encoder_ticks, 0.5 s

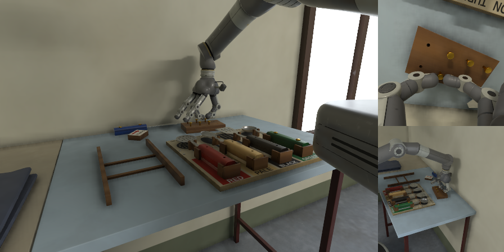R joints -18 63 6 53 -23 78 -125, 733 281 41, -5 6 -100, -56 82 8, 7, tips 0 -17 158, 30 123 158, 0 14 160, -30 124 157. Torso joints 718. Camera -166 371 248, 97 -2 -26, -3 -100 -2
1840,2760,2118,2647,1783,2937,628,7,0,-17,158,30,123,158,0,14,160,-30,124,157,718

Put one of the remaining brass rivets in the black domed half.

1840,2760,2118,2647,1783,2937,628,0,0,-15,157,30,121,160,0,8,159,-30,120,161,718
